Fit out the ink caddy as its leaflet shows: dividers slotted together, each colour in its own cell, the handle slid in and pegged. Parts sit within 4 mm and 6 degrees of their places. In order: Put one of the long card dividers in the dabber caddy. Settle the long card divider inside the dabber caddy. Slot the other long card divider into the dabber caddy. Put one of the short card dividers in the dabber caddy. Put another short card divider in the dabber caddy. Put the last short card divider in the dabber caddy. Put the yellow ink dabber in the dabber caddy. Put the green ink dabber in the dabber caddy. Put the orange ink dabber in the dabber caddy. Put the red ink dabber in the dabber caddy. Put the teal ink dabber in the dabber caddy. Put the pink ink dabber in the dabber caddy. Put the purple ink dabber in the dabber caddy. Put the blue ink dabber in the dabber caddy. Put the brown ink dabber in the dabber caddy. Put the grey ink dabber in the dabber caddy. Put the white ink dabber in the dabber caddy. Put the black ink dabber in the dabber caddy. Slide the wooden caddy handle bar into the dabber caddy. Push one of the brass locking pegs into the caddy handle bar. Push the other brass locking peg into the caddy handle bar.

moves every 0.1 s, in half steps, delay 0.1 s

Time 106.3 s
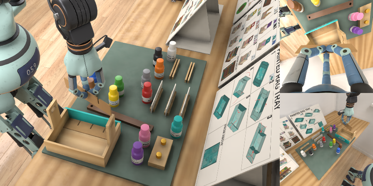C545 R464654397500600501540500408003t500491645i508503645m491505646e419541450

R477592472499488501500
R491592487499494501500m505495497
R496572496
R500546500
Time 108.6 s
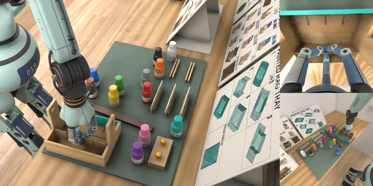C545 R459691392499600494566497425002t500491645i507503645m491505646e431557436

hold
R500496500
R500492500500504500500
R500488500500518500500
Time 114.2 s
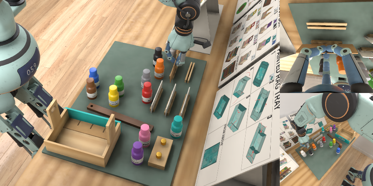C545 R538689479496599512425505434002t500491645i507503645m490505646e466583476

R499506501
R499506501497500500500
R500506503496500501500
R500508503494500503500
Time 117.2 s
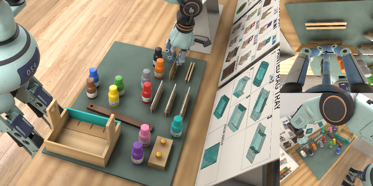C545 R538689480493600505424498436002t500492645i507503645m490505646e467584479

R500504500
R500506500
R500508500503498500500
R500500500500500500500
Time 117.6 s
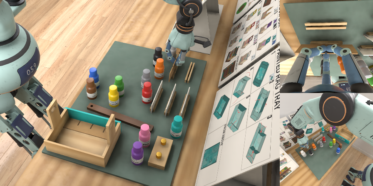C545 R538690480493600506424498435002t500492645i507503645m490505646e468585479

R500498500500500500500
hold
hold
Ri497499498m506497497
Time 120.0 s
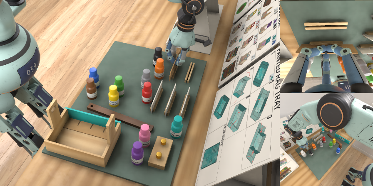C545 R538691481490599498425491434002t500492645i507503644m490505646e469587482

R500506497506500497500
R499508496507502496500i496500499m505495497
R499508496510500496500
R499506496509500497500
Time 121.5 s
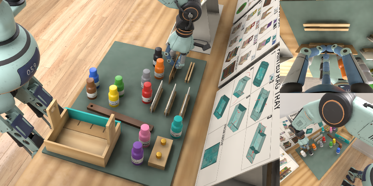C545 R538693480493600506425498434007t500489645i509504645m488506646e468587479

Rt500497501i503503501m499501500
Rt500497501i503503501
R500490500t500497501i503502501
R500474500i502501501m500501500
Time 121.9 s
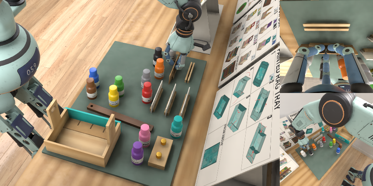C545 R538693480493600506425498434013t500486646i512507645m486507646e468587479

R493450496501488499500
R485422487502472496500i501501501
R468418469502460496500t500490500i509505500m492505500
R448434450500454497500
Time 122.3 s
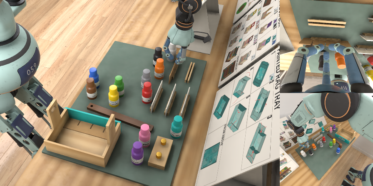C545 R536680478494600506435501424017t500484646i514508646m486508646e462574477

R431458435500454497500t500492500i507504500
R422478428500458497500
R422492425500462497500
R421498424500464497500
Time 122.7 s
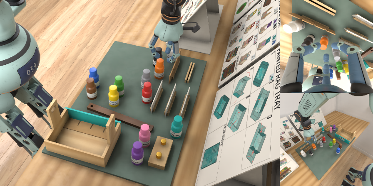C545 R521672464496600504463503407034t500474647i522512646m478513646e451560471

R421500424499464499500
R419500425499462499500
R419500425499462499500
R422500425499464499500
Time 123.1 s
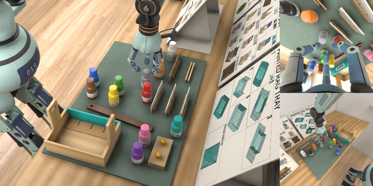C545 R503672448497600504490503401035t500474647i522512646m478513646e442552464

R422502425499464499500
R419502425499464499500
R419500425499464499500
R421500424499464499500
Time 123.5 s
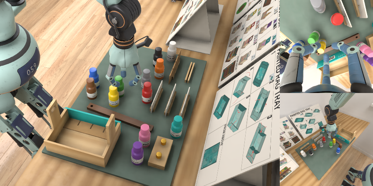C545 R486672431498600503517503402035t500474647i522512646m478513646e433547458

R422502425497462500500
R420504427497462500500
R420510427497460500500
R423522429497458500500
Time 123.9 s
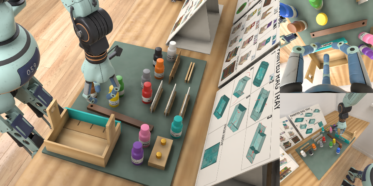C545 R468673415499600502545502411035t500474647i522512646m478513646e426545451

R440538444497462500500
R466554466497470500500
R486562485497482500500
R497560497
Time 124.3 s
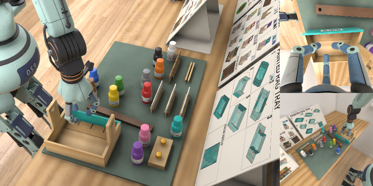C545 R457682405500600501566501425035t500474647i522512646m478513646e427550443

R499552501500498500500
R500544500
R500528500
R501512501
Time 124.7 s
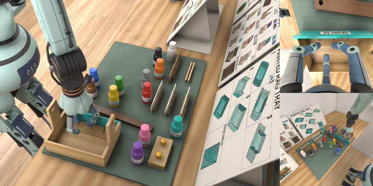C545 R457693405500600501567501426035t500474647i522512646m478513646e431555439

hold
R500500500
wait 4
R501502501
R503504503
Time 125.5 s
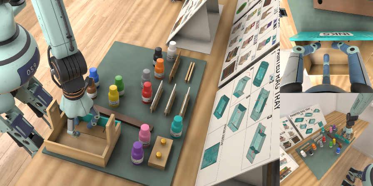C545 R457694405500600501567500426035t500474647i522512646m478513646e432556439

R504506502
R503508500
R501508501
R500508500
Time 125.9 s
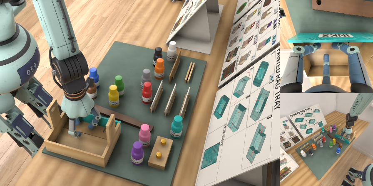C545 R458695405500600501567501426035t500474647i522512646m478513646e433557438

R500508500
R500500500
hold
hold
hold
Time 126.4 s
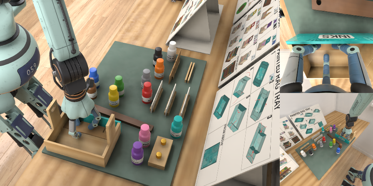C545 R458696405500600501567501426035t500474646i522513646m478513646e433557438

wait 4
R501502499
R500502497
R499502493497500500500
R496502490
R495502489497500500500
R498502489496500501500
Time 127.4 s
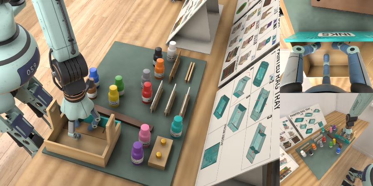C545 R457696404500600499567500426035t500474646i522513646m478513646e433557437

R498502489493500501500t500500501
R498502489493498501500
R496502490493498501500
R496502490491500503500
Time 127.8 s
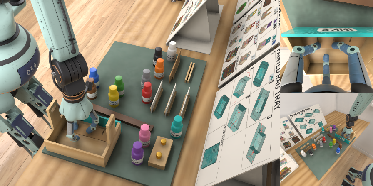C545 R456696401499600495567497426034t500475647i522512646m478513646e433557438

R498502489491500503500
R498502489491500503500
R496502490491500503500
R497502491493500501500
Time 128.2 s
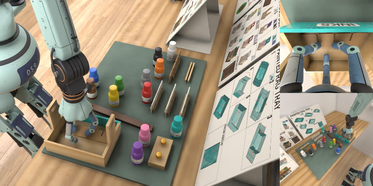C545 R456695399497599489567494426034t500475647i522512646m478513646e433557438

R498500489493500501500
R498500489491500503500t500499500
R496502490491500503500
R497502494t500499500
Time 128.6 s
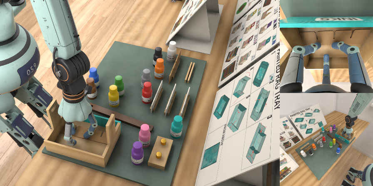C545 R455695397495599484567491427035t500475647i522512646m478513646e433557439

hold
hold
R500498500
R500492500
R500488500
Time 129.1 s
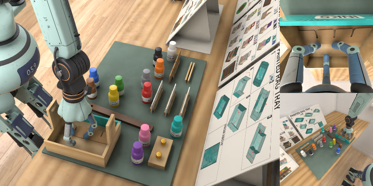C545 R455694396495598483567491427035t500474647i522512646m478513646e433556439

R501484501504500499500
R507484504511500498500
R514484506517500495500
R520480509521500494500
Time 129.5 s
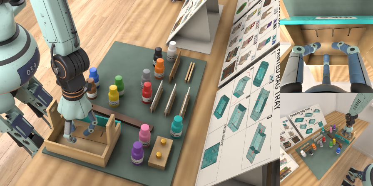C545 R456691397497600491567495426035t500474647i522512646m478513646e431555439

R522466512519500494500
R524456514510500496500
R517460512504500499500
R511470506
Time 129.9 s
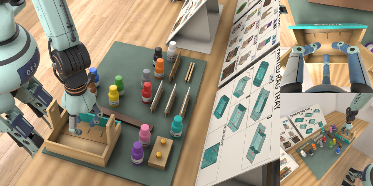C545 R461684400500600499567499426035t500474647i522512646m478513646e429552441

R507484502
hold
hold
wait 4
R503514503
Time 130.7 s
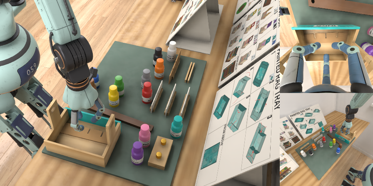C545 R462681400500600500567500426035t500474647i522512646m478513646e428550443

R507530507
R507546507
R505554506
R504550504
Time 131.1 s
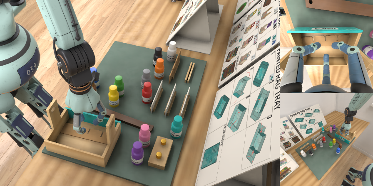C545 R463688402500600500567500426035t500474647i522512646m478513646e432555440

R501538504
R500518503
hold
R500500500
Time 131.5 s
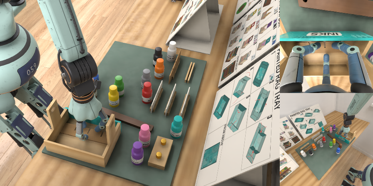C545 R463695402500600500567500426035t500474647i522512646m478513646e435558438

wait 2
R500502500
R500506500
R500508500
R500508500
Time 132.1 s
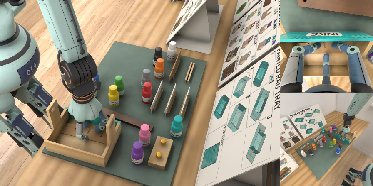C545 R463696402500600500567500426035t500474647i522512646m478513646e435559438

R500500500t500501500
hold
hold
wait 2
Rt500499500
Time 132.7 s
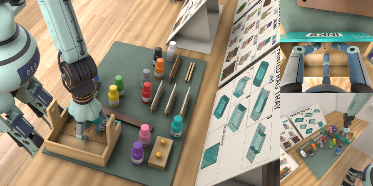C545 R463696402500600500567500426035t500474647i522512646m478513646e435559438

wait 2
R500502500
R499502496
R497502491496498501500
R496502490
R496502490496500501500
R498502489493500501500
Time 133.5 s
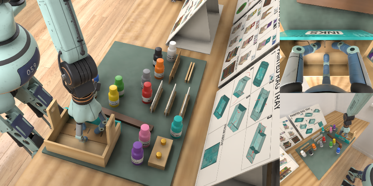C545 R463696401499600498568499426035t500474647i522512646m478513646e435559437

R498502489493500501500
R498502489493500501500t500501500
R498502489
R498502489494500503500
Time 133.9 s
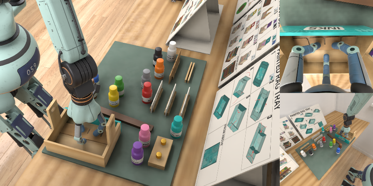C545 R462696398498600493567496426035t500474646i522512646m478513646e435559437

R498500489493500501500
R496500490493498501500
R496502490
R499502496497500500500
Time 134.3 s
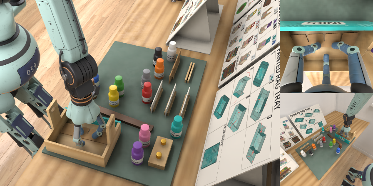C545 R461695396497599490568494427034t500475646i522512646m478513646e435559437

hold
Rt500499500
Rt500499501
R500500500t500498501
R500494500
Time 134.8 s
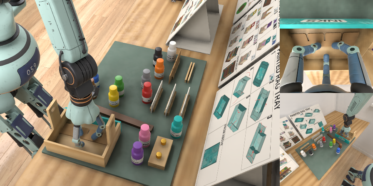C545 R461695396497599489568494427034t500475646i522512646m478513646e435559438

R500486500
R497480500506500500500
R496478501511500498500t500500499
R498470507514500495500
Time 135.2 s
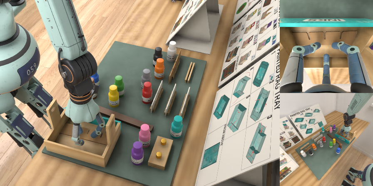C545 R461692396497600492568496427035t500474647i522512646m478513646e433557438

R501456513514500495500
R502452514510500496500
R504460513
R503476509
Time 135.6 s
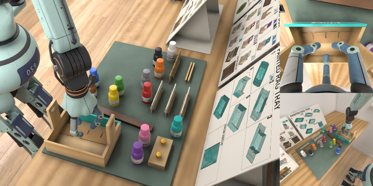C545 R461683399501600500568499426035t500474646i522512646m478513646e428551441

R501490504501500501500
hold
hold
hold
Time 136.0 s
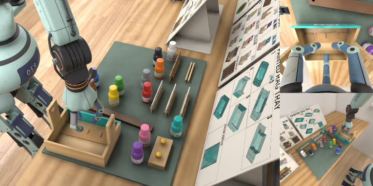C545 R462681400500600500568500426035t500474646i522513646m478513646e428551442

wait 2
Rt500499501i501501501m499501501
Rt500489504i510506504m490506504
Rt500473505i526515505m473515505
Rt500457502i540523501m460523501
Rt500458498i540523497m460523497
Rt500472496i527516495
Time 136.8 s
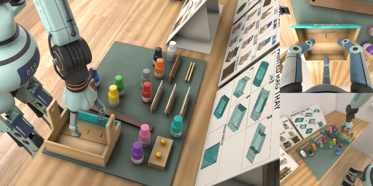C545 R462681400500600500568500426103t500440651i551529652m449530651e428551442

Rt500483496
hold
hold
Rt500504500i498498500m503498500
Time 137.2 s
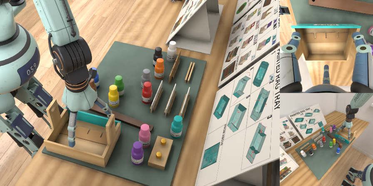C545 R462681400500600500568500426142t500417647i570541647m429541647e428551442

Rt500514500i490494500m510494500
hold
Rt500510499i492495499m508495499
Rt500506499i492495499m508496499
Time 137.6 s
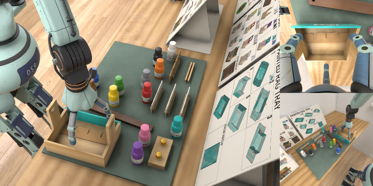C545 R462681400500600500568500426125t500429647i561535647m439535647e428551442

Rt500506500i491495499m509495499
Rt500506500i490495500m509495500
Rt500506500i490494500m510494500
Rt500507500i495497500m504497500
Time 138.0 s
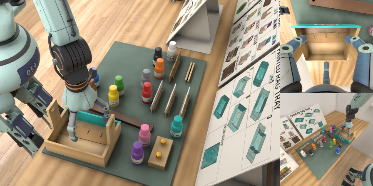C545 R462681400500600500568500426105t500437647i551530647m449530647e428551442

Rt500508500i496498500m504498500
Rt500508500i497499500m503498500
Rt500502501i491495500m509495500
Rt500498500i498499500m502499500
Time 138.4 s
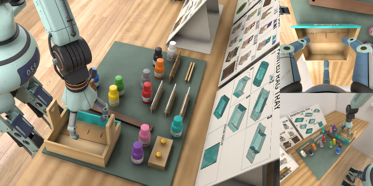C545 R462681400500600500568500426091t500446647i546527647m454527647e428551442

Rt500502500
Ri498499500m503499500
Ri502501500m499501500
hold
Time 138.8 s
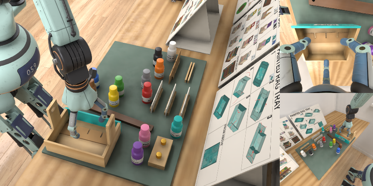C545 R462681400500600500568500426085t500447647i542525647m457525647e428551442

hold
R501516501499500501500
R501534504497498500500
R503546506497498500500
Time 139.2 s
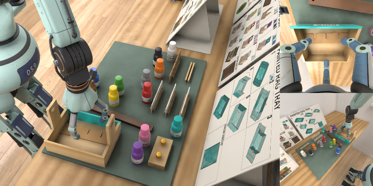C545 R462685400500600499568500427087t500448647i544526647m456526647e430552441

R501548507497498500500
R501544504
R501534501499500501500
R501520501
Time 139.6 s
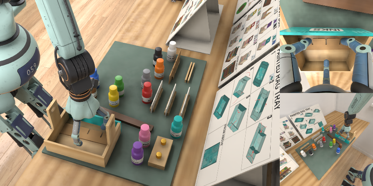C545 R462694401499600498569499427087t500448647i544526647m456526647e434558438

hold
hold
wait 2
R500502500
R499504501
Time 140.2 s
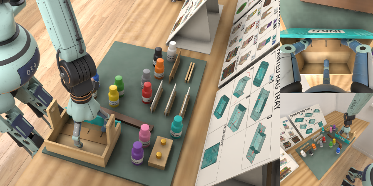C545 R462695401499600498569499427087t500448647i544526647m456526647e434558438

R500506503
R501506501
R500506500
R500500500
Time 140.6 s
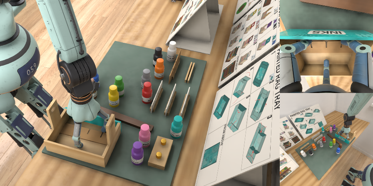C545 R462696401499600498569499427087t500448647i544526646m456526647e435559437

hold
hold
hold
hold
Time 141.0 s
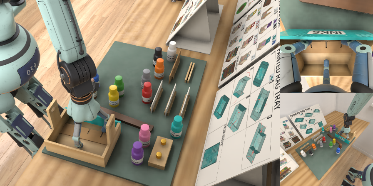C545 R462696401499600498569499427087t500448647i545526647m456526647e435559438

hold
R500500497497500500500
R497500494494500500500
R497498494493500501500
R499498493494502503500
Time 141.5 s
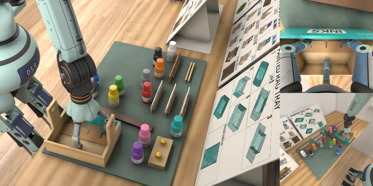C545 R462696400499600494569497427087t500448647i545526647m456526647e435558438

R499498493494502503500
R496498493491500503500
R497498494491502503500
R499498496491502503500
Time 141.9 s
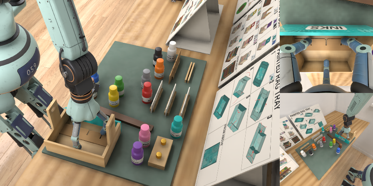C545 R461695399497599489568494427087t500448647i545526647m456526647e435558439

R499492499496500501500
R500488503503500500500t500506500i495497500m505497500
R503484506510500496500t500505499i499499500m501499500
R503484509516500493500t500510499i487493498m513492498
